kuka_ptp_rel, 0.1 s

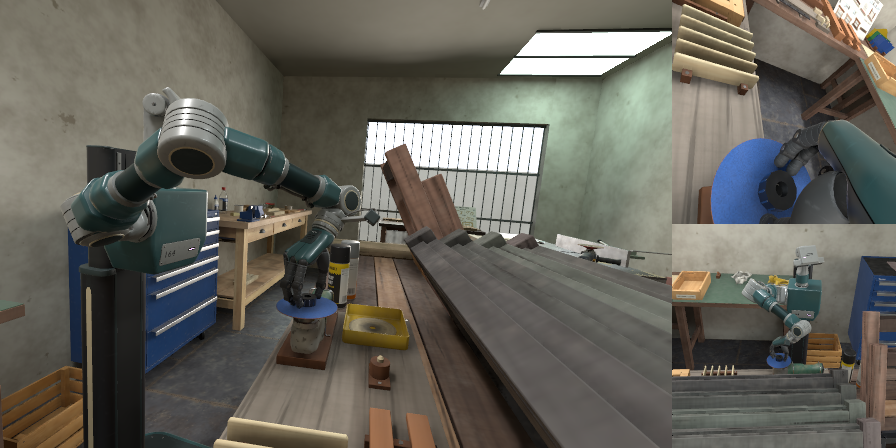R joints 120 14 -122 84 -63 109 -9, 512 -80 137, 0 0 -100, -41 -91 -1, 46, tips 14 16 124, 24 77 125, 6 78 125, -10 40 63, -22 39 57. Torso joints 573. Base. Camera 712 -645 354, -26 96 -11, 96 27 7

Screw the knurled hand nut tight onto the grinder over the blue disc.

PTP_REL {A1 1.82, A2 1.71, A3 0.01, A4 5.49, A5 -5.27, A6 -3.70, A7 -7.91}
GRIP(46.3)
SET_little({little_x 0.7, little_y -0.1, little_z 1.6})
